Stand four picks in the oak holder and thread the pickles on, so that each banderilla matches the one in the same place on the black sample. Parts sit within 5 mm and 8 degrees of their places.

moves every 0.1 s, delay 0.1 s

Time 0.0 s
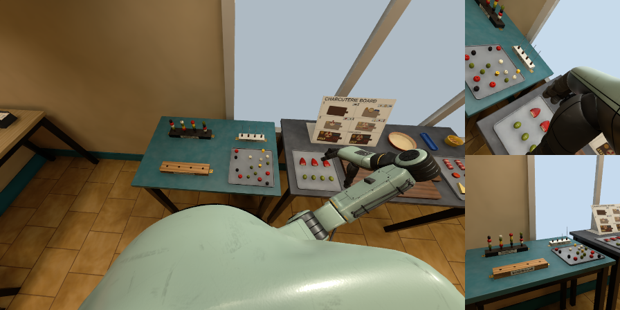C556 R612653335500600500466500594115t519487648i527625649m505626650r484626645e561639275

hold
Rm500498500
Ri497500500m500477498r500488501
Ri495500500m501448482r500451492
Ri493500499m502435455r502430465
Rm502452449r503439437
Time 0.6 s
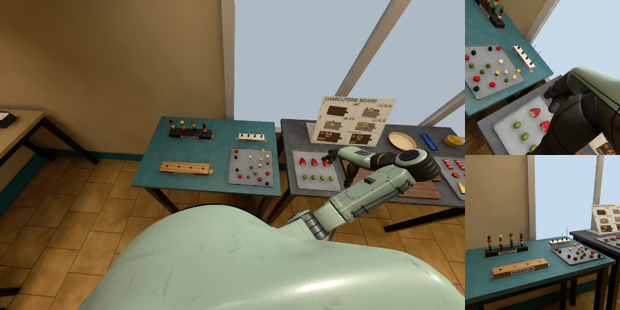C556 R612653335500600500466500594099t519487648i524624649m506587641r483593643e561639275

Rm502479463r504471444
Rm501495485
Rm501498492r500500491
Rm500500494
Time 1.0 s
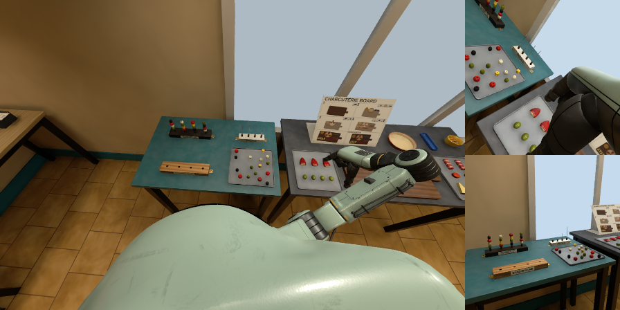C556 R612653335500600500466500594081t520487647i520621650m508553595r487549581e561639275

Rm500500496 B505500502
B516500505
B530500510
B539500513
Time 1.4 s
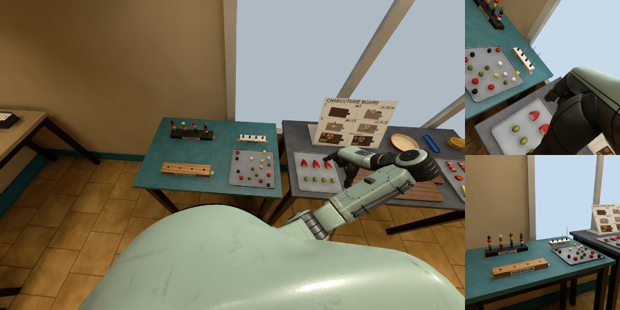C555 R612652336500600501466499594081t520487647i520621650m508553590r487548580e561639275

B540501514
B535500512
B523500507
hold
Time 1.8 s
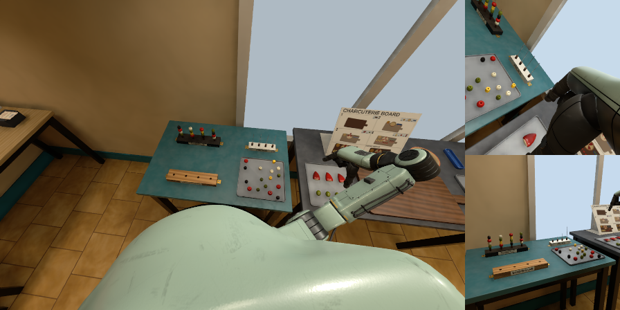C556 R612653334500600499466501594081t520487647i520621650m508553590r487548580e562638272

hold
hold
hold
hold
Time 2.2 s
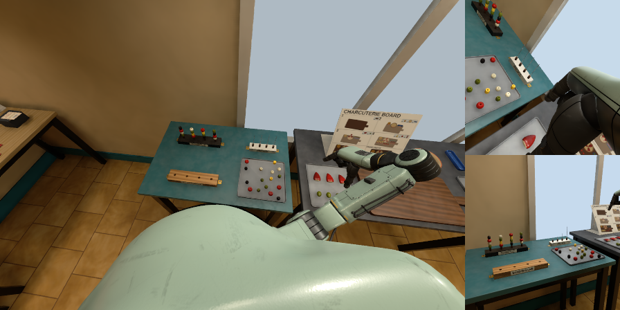C556 R612652336500600500466500594081t520487647i520621650m508553590r487548580e560639276

hold
hold
hold
hold
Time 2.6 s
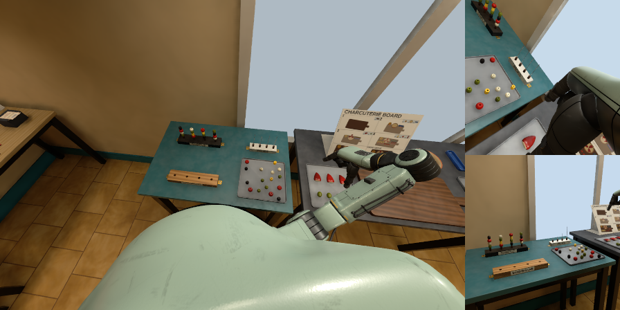C556 R612653335500600500466500594081t520487647i520621650m508553590r487548580e561639275

hold
R499496504501500500500t500502501i500499500
R498491508t500506501i500495500
R495489518502502501500t500509501i500493500
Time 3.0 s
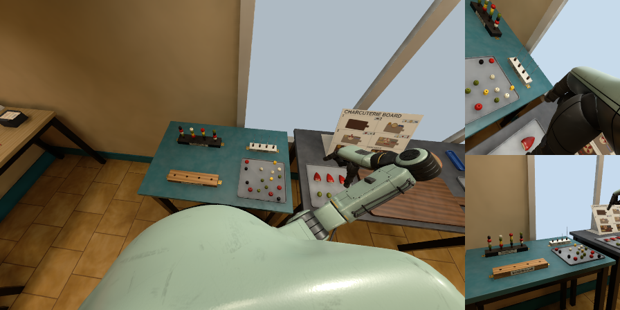C556 R612651336500600501466499594078t520488648i520618651m508553590r487548580e561638275

R492492531502505503500t500511501i500494499
R489500540502510505500t500509500
R488507545503514506500t500506499i500495499
R487513545503516506500t500505498i500493499
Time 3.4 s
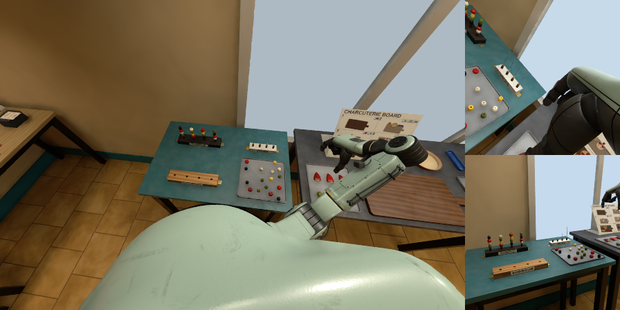C556 R608650351494600504477495597061t520501650i520609650m508553590r487548580e560637281

R487517541503517505500t500507500i500491500
R486523537503517505500t500509500i500490500
R486528534503517505500t499511500i499489500
R485534531502517505500t500511500i500489500
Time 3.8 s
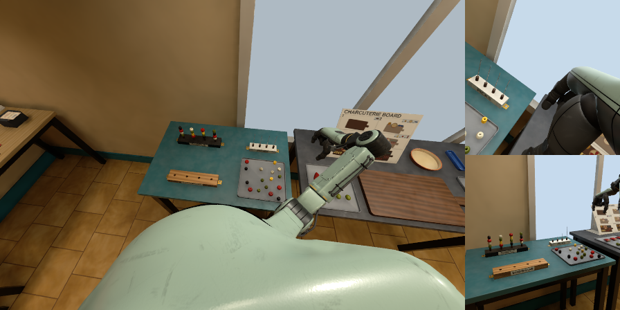C556 R602658369487599509503491600048t520509649i520598650m508553590r487548580e553640285

R485537528502517506500t500511500i500489500
R484538527502518506500t500511500i500489500
R484538528502518505500t500510500i500490500
R484538528502517505500t500510500i500495500
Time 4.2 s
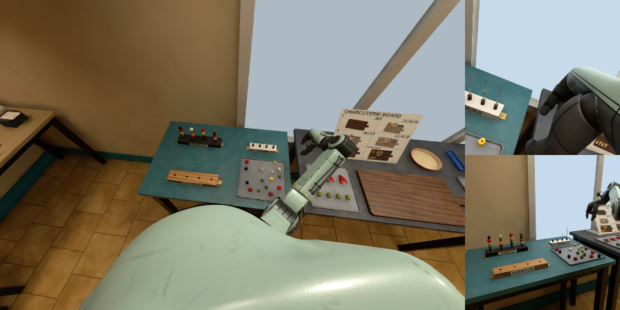C556 R595674383480597515530491595027t519522649i520585650m508552590r487548580e543645286

R484538528501517505500t500509500i500496500
R484539528501517506500t500506499i501491498m500500499r500500499
R483541527501517506500t500499500i500498500m500500499
R483540526501516506500t500501500m499500500
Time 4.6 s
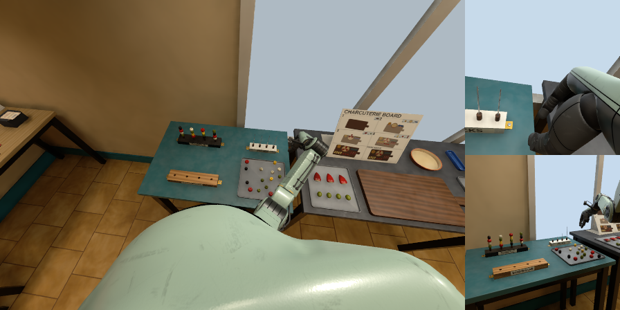C556 R588691396476595521553495584014t519532648i521577649m508552589r487548580e536647288

R483538525500513505500t500505499i500497499m499500500
R484533522500508503500t501517496i502485496m500500497r500500497
R486527517499504502500t500501500i500502500m501500500r500500501
R490518511r500500501
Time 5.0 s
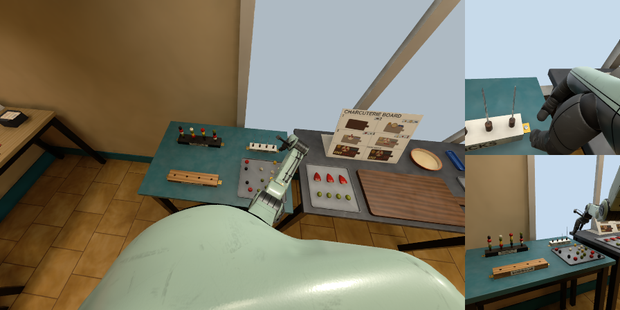C556 R580706406472593525566500575001t520540646i522569648m508552587r487548578e533646294

R494511505
R497505501
R499501500
hold
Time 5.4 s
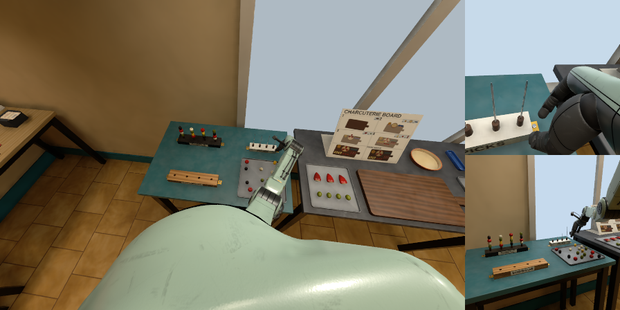C556 R578710409472593525567500574013t519533648i521579650m508552589r487548580e532644297

hold
R498504504t500502500
R495507508t500500501
R492510513t501508499i501494499m500500499r500500499
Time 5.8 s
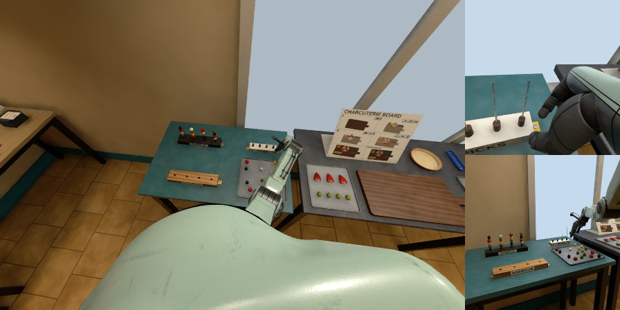C556 R577712410472593525567500574013t519534648i521579650m508552589r487548580e532644298

R491513515t500501500i499500500m499500500r499500500
R492511513t500501500i500498501
R494508509501500500500t501509498i501493498m500500499r500500499
R496505506t500499500i500501500m500500501r501500500
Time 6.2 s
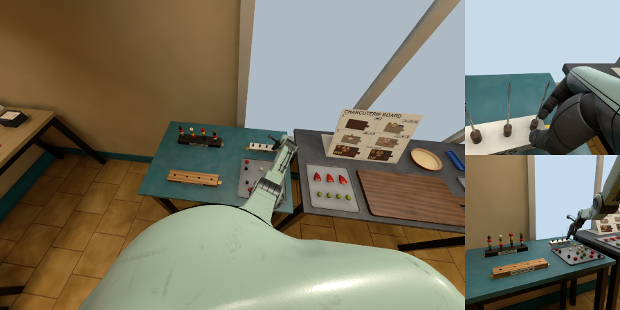C556 R574717416472593525567500575010t520536649i521577650m508552589r486548579e533639304

R498503503i500501500
Rr500500501
hold
hold
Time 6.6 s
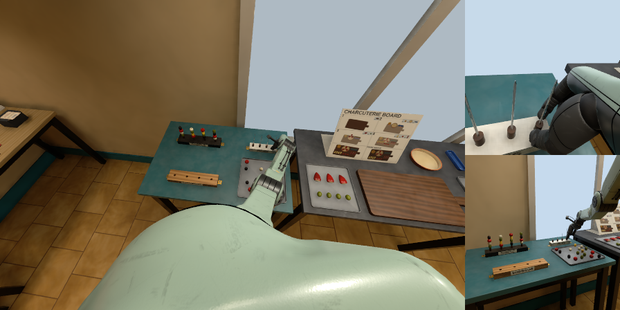C556 R573718417472593525567500575009t520536648i521577650m508552590r487548579e533637306

hold
hold
hold
hold
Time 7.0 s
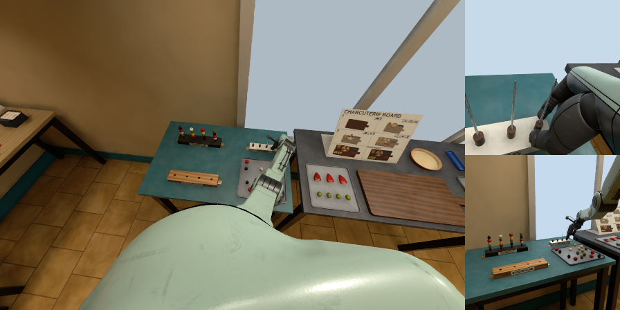C556 R573718417472593525567500575010t520536648i521577650m508552590r487548580e533637306

Rt500501500i500499500
R500501500t500504500i500496500
hold
Rt500504500i500496500
Rt499503500i500496500
Rt499503500i500496500
